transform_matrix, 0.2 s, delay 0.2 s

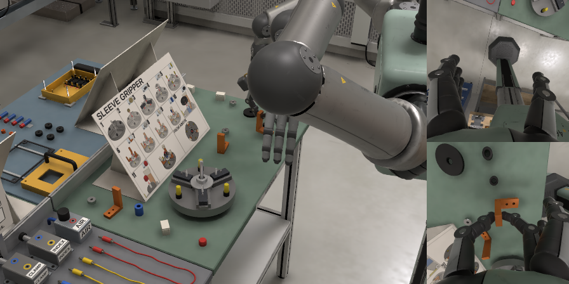R 454 -479 87, 0 0 -100, -94 35 0, 6, tips 0 -12 144, 23 83 142, 0 12 145, -23 84 142. L 311 128 439, 0 0 -100, 0 -100 0, 126, tips 0 76 145, 23 -74 147, 0 -74 147, -23 -74 147. Base. Camera 212 1094 1119, 20 -78 -59, -97 -24 -1
right matrix: -0.352 -0.936 -0.001 0.454 -0.936 0.352 0.002 -0.479 -0.002 0.001 -1.000 0.087; gripper: 0.006; thumb: 0.000 -0.012 0.144; index: 0.023 0.083 0.142; middle: 0.000 0.012 0.145; ring: -0.023 0.084 0.142
left matrix: 1.000 0.001 -0.002 0.311 0.001 -1.000 0.001 0.128 -0.002 -0.001 -1.000 0.439; gripper: 0.126; thumb: 0.000 0.076 0.145; index: 0.023 -0.074 0.147; middle: 0.000 -0.074 0.147; ring: -0.023 -0.074 0.147
base: 0.000 0.000 0.000

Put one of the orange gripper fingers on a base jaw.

right matrix: -0.323 -0.946 0.001 0.497 -0.946 0.323 0.003 -0.401 -0.004 0.000 -1.000 0.144; gripper: 0.000; thumb: 0.000 0.007 0.134; index: 0.023 0.078 0.145; middle: 0.000 -0.017 0.130; ring: -0.023 0.077 0.145
left matrix: 1.000 0.001 -0.002 0.311 0.001 -1.000 0.000 0.129 -0.002 0.000 -1.000 0.439
